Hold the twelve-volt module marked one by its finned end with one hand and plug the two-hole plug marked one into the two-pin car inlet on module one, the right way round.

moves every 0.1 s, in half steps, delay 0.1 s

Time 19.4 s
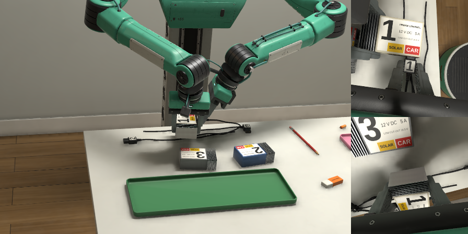C527 R521701621499596526400500496060e456632672 L531700638454589499499500600021e629636695

R506496502501508498500 L502496501499500502500
R508496503499508497500 L496496502
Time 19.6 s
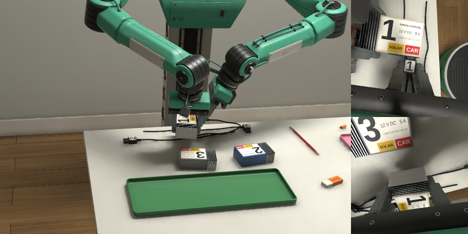C527 R521701621500596527400500499060e456632672 L532700638454589499499500600021e630636695

R509498504499508497500 L491498503501500503500
R512496503499508497500 L486496503
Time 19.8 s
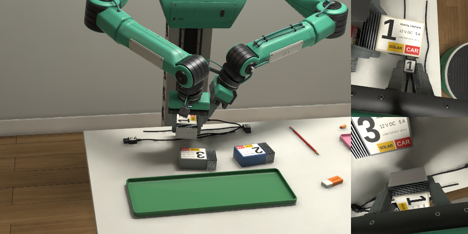C527 R521701621500596527400500500060e455632672 L532700638454589499499500600021e630636695

R515496503499508497500 L483496503499500504500
R517496504 L481496504
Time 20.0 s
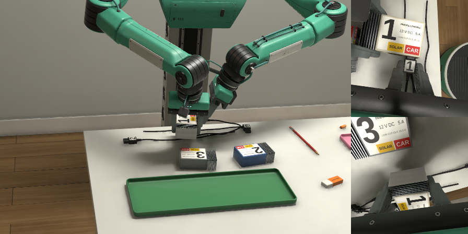C527 R521701621500596527400500500060e456632672 L532700637454589499499500600021e629636695

R517496504501510496500
R516496506 L482496505
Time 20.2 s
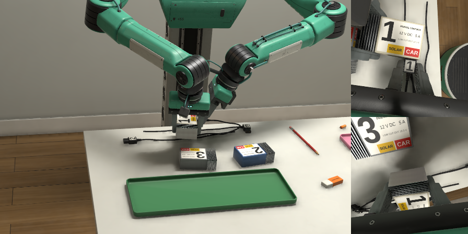C527 R521701621500596527400500500060e456632672 L531700637454589499499500600021e629636695

hold
L482496505
